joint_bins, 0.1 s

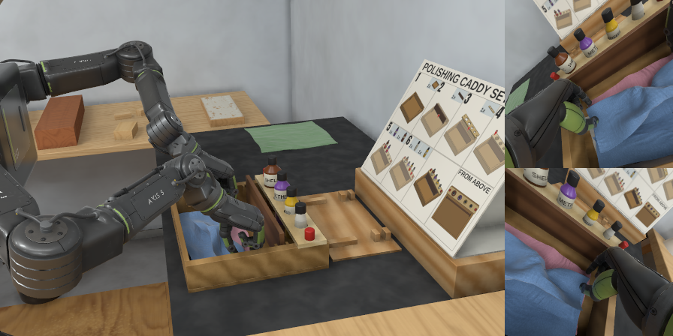R joints 63 55 -70 108 47 -66 55, 529 -228 34, 0 5 -100, 100 3 0, 11, tips 15 29 124, 15 65 125, 6 43 75, -10 41 65, -22 39 59. L joints 97 12 -112 98 -127 69 -77, 511 -23 40, 1 -5 -100, -100 -5 -1, 16, tips 15 -25 124, 16 -68 125, 7 -43 75, -9 -40 66, -21 -39 60. Torso joints 370. Base. Camera 386 -1121 591, 17 91 -39, 98 -20 -5

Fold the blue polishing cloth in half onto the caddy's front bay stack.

128 128 128 128 128 128 128 24 128 130 128 128 126 129 128 128 128 128 128 128 128 128 128 128 128 128 128 128 128 128 38 128 126 128 128 129 128 128 128 128 128 128 128 128 128 128 128 128 128 128
